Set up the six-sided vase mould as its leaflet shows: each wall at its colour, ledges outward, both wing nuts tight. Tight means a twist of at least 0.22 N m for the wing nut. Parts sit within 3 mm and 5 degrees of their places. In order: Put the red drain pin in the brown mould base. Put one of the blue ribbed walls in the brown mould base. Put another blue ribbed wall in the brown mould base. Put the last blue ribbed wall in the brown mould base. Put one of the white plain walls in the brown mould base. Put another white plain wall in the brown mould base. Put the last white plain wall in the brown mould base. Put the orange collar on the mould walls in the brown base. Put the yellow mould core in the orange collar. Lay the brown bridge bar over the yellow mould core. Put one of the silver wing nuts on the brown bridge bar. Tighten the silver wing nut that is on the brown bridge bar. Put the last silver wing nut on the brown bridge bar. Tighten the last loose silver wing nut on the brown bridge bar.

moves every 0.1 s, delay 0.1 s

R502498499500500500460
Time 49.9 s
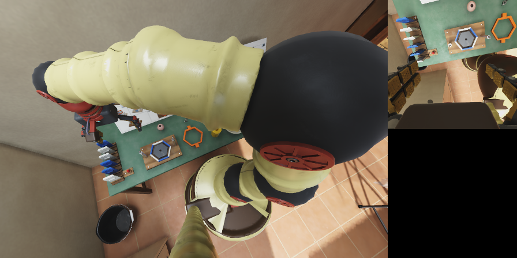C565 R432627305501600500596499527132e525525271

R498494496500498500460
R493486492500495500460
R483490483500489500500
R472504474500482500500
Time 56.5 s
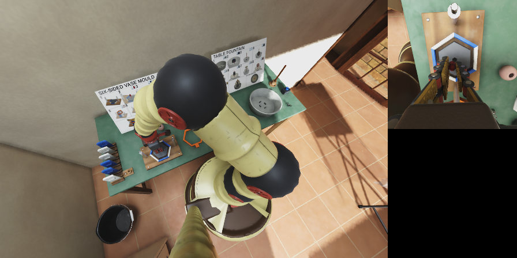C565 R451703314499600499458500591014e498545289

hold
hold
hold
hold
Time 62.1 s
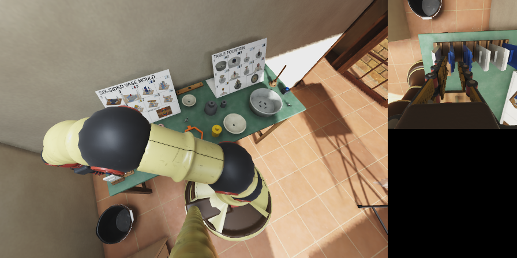C565 R388688283500600500458500591024e471554273

hold
R501509500
R501520500
R502526500500501500500
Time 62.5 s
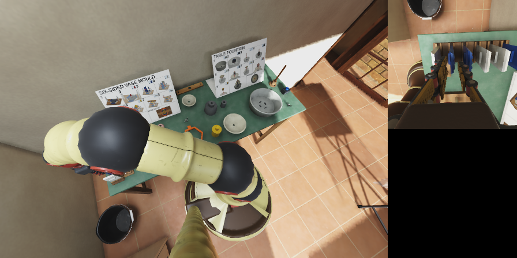C565 R388692284500600500458500591024e469556274

R501521500
R502512500
hold
R501498499
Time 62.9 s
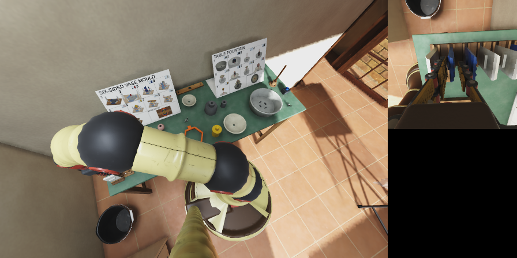C565 R388698284500600500459500591024e468559274

R501498499500500500477
hold
hold
hold
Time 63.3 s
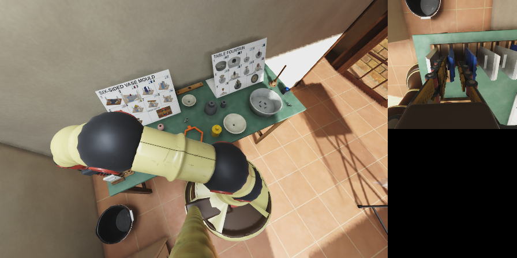C565 R388698284500600500459500591024e467560274

hold
hold
hold
hold
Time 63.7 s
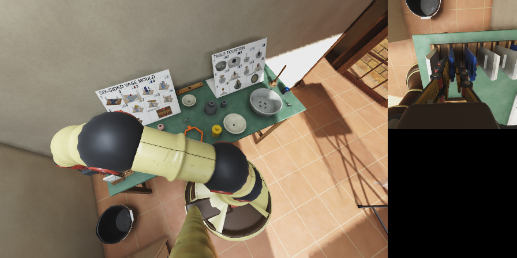C565 R388698284500600500459500591011e467560274

hold
hold
R502486499
R504474500
R512460502
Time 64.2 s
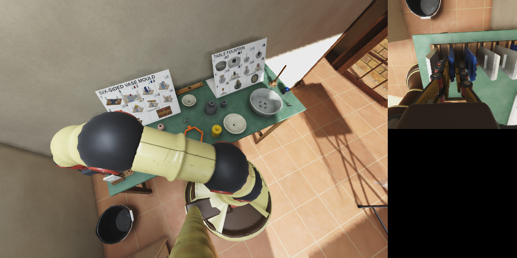C565 R388695284500600500459500591010e470557274

R524458506
R537463510
R547473514
R553484516
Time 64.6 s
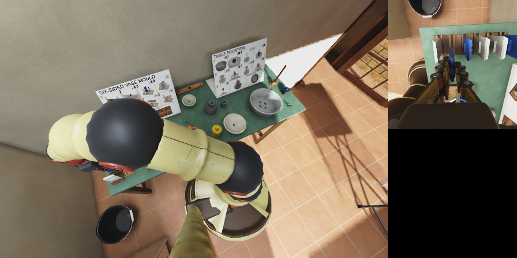C565 R398681287499600500459500591010e483546274

R554490517
R556496516
R556498516
R556498516
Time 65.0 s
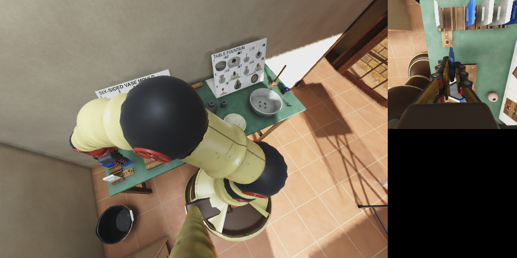C565 R419678294499600499459500591010e498538276

R557499517
R557501517
R556505516
R550513514501499499500
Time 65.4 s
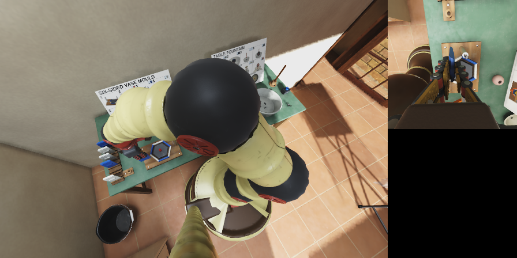C565 R441679301499600499459500591010e511534276

R542522512
R527526508
R513523504
R504513500
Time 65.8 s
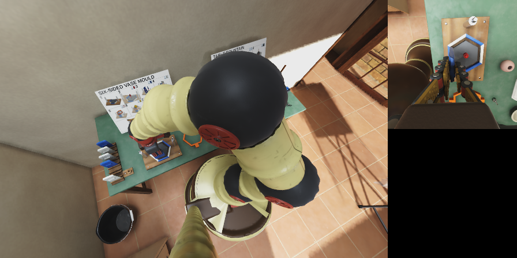C565 R454687305500600499458500591010e511535279

R502504499
R502498499
hold
hold
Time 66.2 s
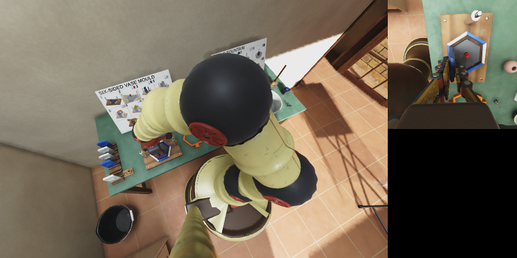C565 R455690305500600500458500591010e511536279

R501500500
R501502500
R502504499
R502505499
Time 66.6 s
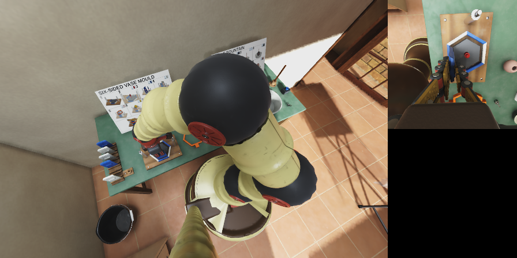C565 R455691305500600500458500591010e510536280

R502505499
R502504500
R502504500
R501504499
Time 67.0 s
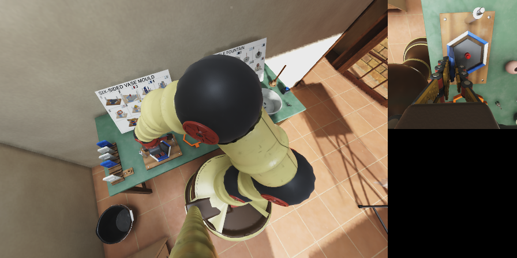C565 R455693305500600500458500591010e508537280

R501505499
R501504499
R501504499
R501502499
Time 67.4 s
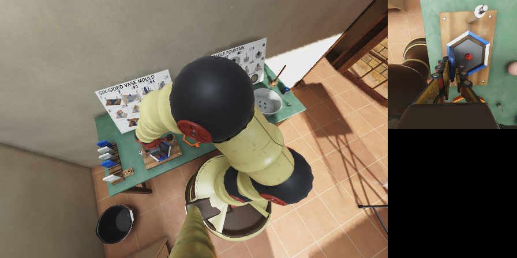C565 R455696305500600500458500591010e507538281

hold
hold
R501499500
hold
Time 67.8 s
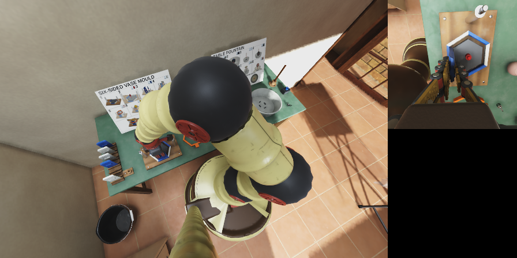C565 R455696305500600500458500591010e506538281

hold
R501499499
R501498499
hold
hold
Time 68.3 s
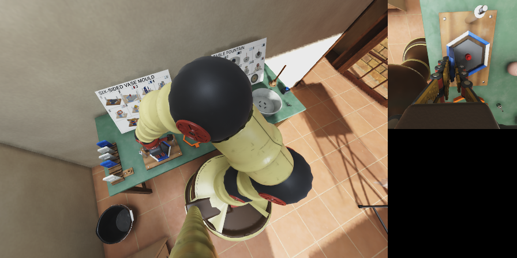C565 R455696305500600500458500591010e507538281

hold
hold
R502498500500500500514
R502498500500500500513
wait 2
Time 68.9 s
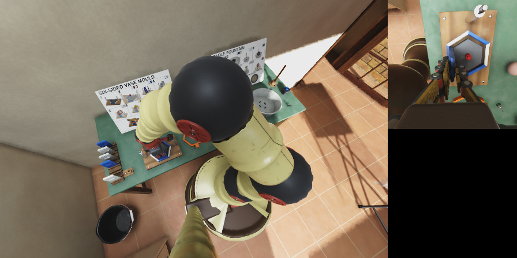C565 R455696305500600500458500591012e507538281

hold
R501499499
hold
hold
